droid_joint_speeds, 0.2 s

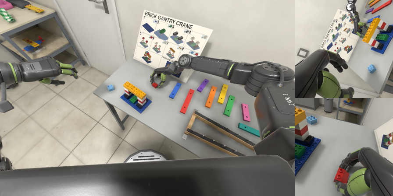R joints 76 34 -99 74 118 -37 -16, 536 -77 817, -28 29 -92, 72 69 0, 26, tips 15 27 124, 23 68 125, 6 68 124, -10 40 60, -21 39 54. L joints 10 47 21 121 86 -82 -48, 428 306 1007, 46 -9 -88, -38 88 -29, 44, tips 15 -17 124, 24 -76 125, 6 -77 125, -10 -40 66, -21 -39 59. Torso joints 403. Base. Head -3 57. Camera 92 -2 1359, 54 -3 -84, -5 -100 0

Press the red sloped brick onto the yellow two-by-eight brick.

[-0.19, 0.04, 0.39, 0.04, -0.37, -0.19, 0.18, 0.89, -0.004, -0.030, 0.015, 0.002, 0.010, 0.003, 0.003, 0.013, 0.009, 0.000, 0.002, -0.008, -0.002, 0.006, -0.009, -0.01, -0.01, 0.00, 0.00, 0.00, 0.00, -0.01, 0.54, 0.000, 0.000, 0.000, 0.000, 0.000, 0.000, 0.000, 0.000, 0.000, 0.000, 0.000, 0.000, 0.000, 0.000, 0.000, 0.004, 0.000, 0.000, 0.00, 0.00, 0.00]
